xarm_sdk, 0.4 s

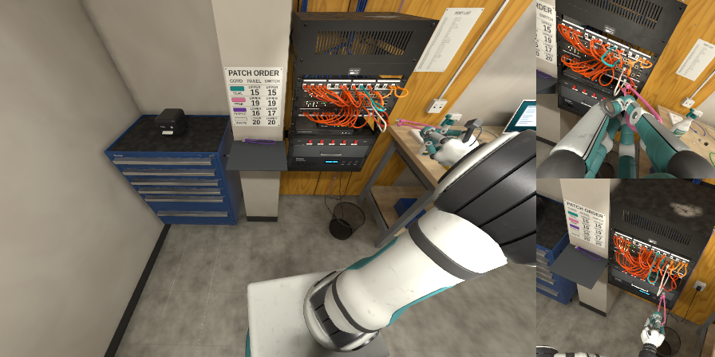R 455 -432 1293, 100 -2 -7, -6 -83 -55, 1, tips 0 -9 149, 8 -5 151, 8 5 151, -1 7 150, -6 -1 150. Base. Camera 19 172 1622, 68 -10 -73, -15 -99 0
arm.set_servo_cartesian([455.5, -431.8, 1292.5, -97.1, -56.0, -85.2])
arm.set_gripper_position(5)
arm.move_thumb(0.0, -8.5, 149.1)
arm.move_index(8.3, -4.6, 151.4)
arm.move_middle(8.1, 4.9, 151.1)
arm.move_ring(-1.1, 7.4, 150.3)
arm.move_little(-6.4, -0.8, 150.3)
base.move(0.0, 0.0, 0.0)

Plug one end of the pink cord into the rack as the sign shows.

arm.set_servo_cartesian([506.4, -434.0, 1292.6, -94.0, -52.5, -88.1])
arm.set_gripper_position(352)
arm.move_thumb(0.0, 28.3, 118.8)
arm.move_index(-43.6, 14.0, 101.9)
arm.move_middle(-26.8, -37.2, 101.7)
arm.move_ring(26.7, -36.6, 102.9)
arm.move_little(43.6, 13.7, 102.3)
